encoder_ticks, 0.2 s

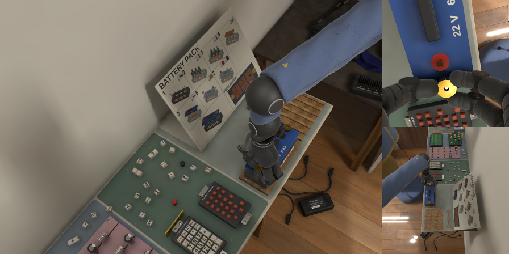R joints 99 44 -116 127 -70 -7 -8, 575 -211 85, 0 0 -100, -100 2 0, 11, tips 0 -20 157, 15 15 159, -15 14 159. Torso joints 757. Base. Camera 263 183 1092, 47 -28 -83, -62 -78 -9
3177,2546,724,3496,1250,1972,1960,11,0,-20,157,15,15,159,-15,14,159,757,0,0,2048

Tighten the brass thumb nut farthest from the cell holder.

3176,2546,728,3496,1247,1974,2079,0,0,-4,149,15,4,153,-15,0,153,757,0,0,2048
